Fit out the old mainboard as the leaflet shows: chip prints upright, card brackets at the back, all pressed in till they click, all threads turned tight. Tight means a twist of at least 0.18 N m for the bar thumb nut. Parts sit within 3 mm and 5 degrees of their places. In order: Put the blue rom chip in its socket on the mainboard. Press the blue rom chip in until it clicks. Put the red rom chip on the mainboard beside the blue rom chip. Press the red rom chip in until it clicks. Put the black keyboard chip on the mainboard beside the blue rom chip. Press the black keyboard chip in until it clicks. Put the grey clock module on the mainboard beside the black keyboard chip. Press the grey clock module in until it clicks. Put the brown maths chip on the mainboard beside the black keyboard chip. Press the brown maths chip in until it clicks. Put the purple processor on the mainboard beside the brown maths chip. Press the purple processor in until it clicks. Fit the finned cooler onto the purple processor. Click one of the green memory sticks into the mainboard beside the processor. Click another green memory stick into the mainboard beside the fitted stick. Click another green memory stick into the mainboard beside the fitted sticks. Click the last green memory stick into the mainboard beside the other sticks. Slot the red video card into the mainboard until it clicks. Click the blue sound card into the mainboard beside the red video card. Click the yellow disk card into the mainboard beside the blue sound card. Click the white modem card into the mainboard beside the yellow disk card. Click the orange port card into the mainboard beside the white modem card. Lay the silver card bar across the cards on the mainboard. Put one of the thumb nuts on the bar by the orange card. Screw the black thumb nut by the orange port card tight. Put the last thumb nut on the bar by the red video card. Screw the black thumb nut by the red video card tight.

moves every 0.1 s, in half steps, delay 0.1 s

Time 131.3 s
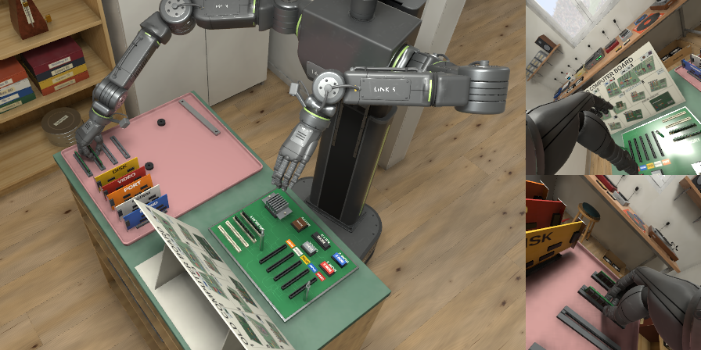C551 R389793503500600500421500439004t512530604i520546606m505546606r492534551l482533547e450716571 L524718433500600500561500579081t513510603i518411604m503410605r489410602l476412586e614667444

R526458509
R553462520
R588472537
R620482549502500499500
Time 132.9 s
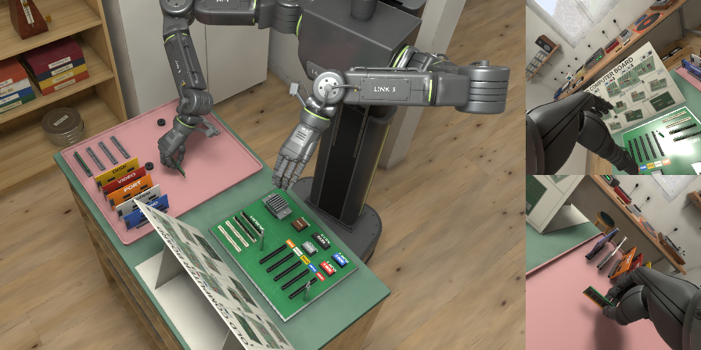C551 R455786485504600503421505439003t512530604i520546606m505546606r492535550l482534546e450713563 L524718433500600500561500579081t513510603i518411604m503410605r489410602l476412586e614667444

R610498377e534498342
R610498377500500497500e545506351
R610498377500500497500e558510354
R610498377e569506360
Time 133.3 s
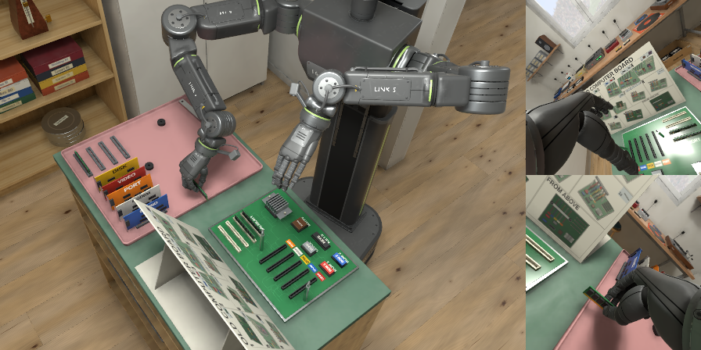C551 R472786465506600504421507439003t512530604i520546606m505546606r492535550l482534546e456713539 L524718433500600500561500579081t513510603i518411604m503410605r489410602l476412586e614667444

R609500378500500497500e583504361
R605500384e591492370
R590504400e588496391
R572508421e575502418
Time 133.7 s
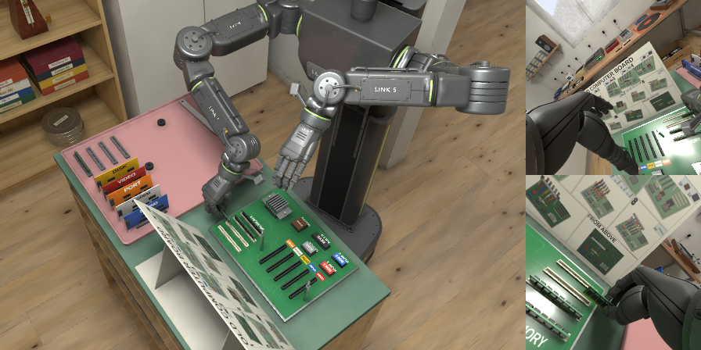C551 R488786447507600505421509439003t512530604i520546606m505546606r492535550l482534546e470712519 L524718433500600500561500579081t513510603i518411604m503410605r489410602l476412586e614667444

R544506450e550510448
hold
R508502493
hold
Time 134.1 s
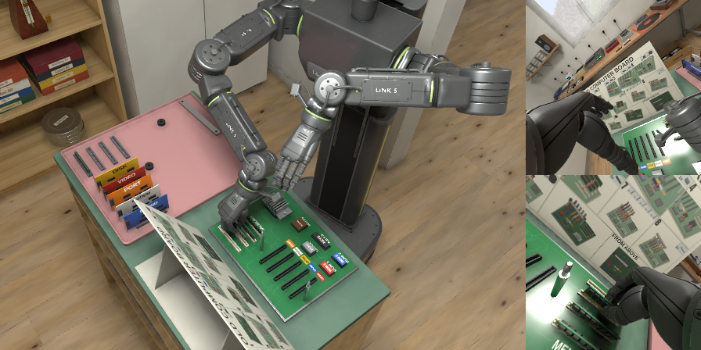C551 R496788438507600505421509439003t512530604i520546606m505546606r492535550l482534546e476713513 L524718433500600500561500579081t513510603i518411604m503410605r489410602l476412586e614667444

hold
hold
Rt501505499m500496498
R500498503
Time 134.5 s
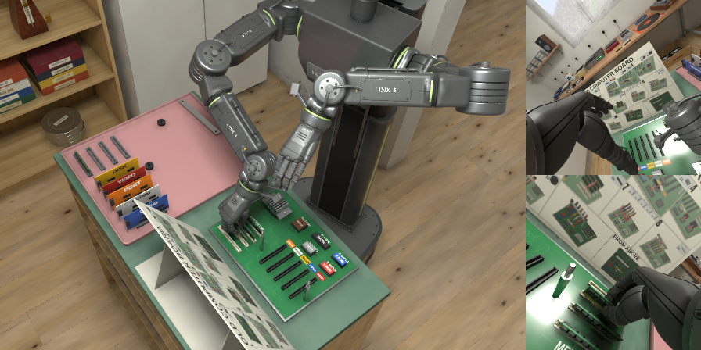C551 R496788438507600504421508439003t512530604i520546606m505546606r492535550l482534546e476713513 L524718433500600500561500579081t513510603i518411604m503410605r489410602l476412586e614667444

R497498503
R495498504
hold
hold
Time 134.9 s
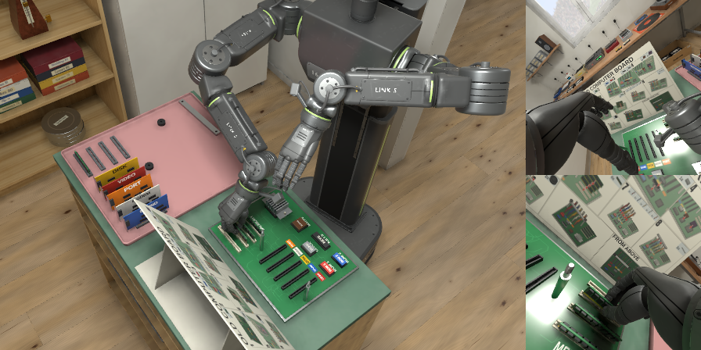C551 R495788438507600504421508439004t513529604i520546606m506546605r492535550l482534546e475713513 L524718433500600500561500579081t513510603i518411604m503410605r489410602l476412586e614667444

hold
R501500504494498508500
R502502506489496515500
R502504506489496515500
R503506503
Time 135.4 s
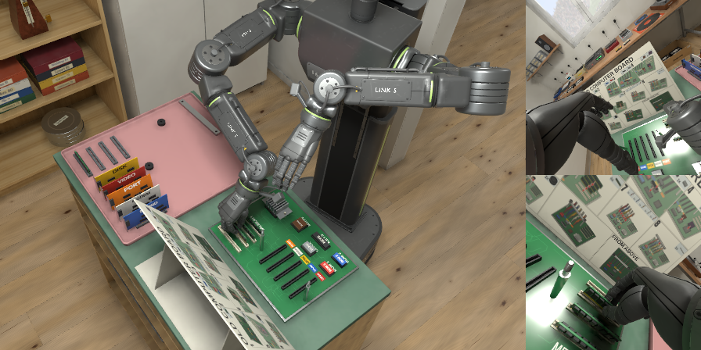C551 R495788438503600501422503438004t513529604i520546606m506546605r492535550l482534546e475713513 L524718433500600500561500579081t513510603i518411604m503410605r489410602l476412586e614667444

R500508503
R500510503
R500508503
R501508502
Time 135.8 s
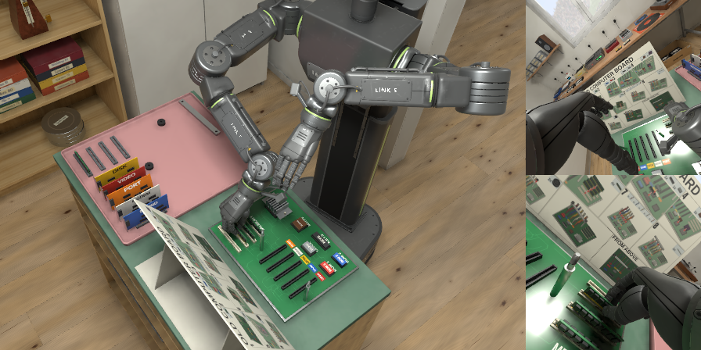C551 R495790439500600499422500437004t513529604i520546606m506546605r492535550l482534546e476714513 L524718433500600500561500579081t513510603i518411604m503410605r489410602l476412586e614667444

hold
hold
hold
R500498503
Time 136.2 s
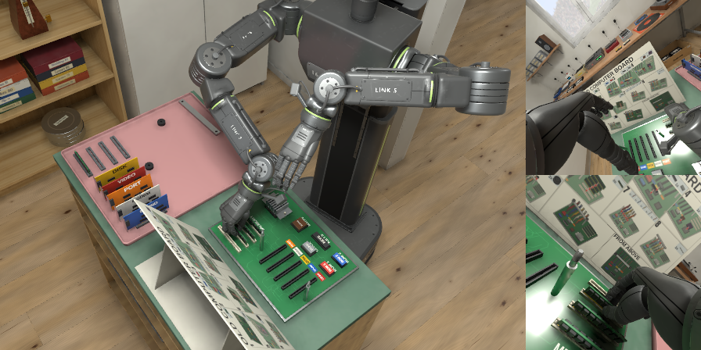C551 R495790438500600499422500437004t513529605i520546606m506546605r492535550l482534546e476715513 L524718433500600500561500579081t513510603i518411604m503410605r489410602l476412586e614667444

hold
hold
Rt501517494i499492497m499492496
Rt503531485i497485493m498485491
R500502503t506542472i495478488m498479485r499501499l500501499
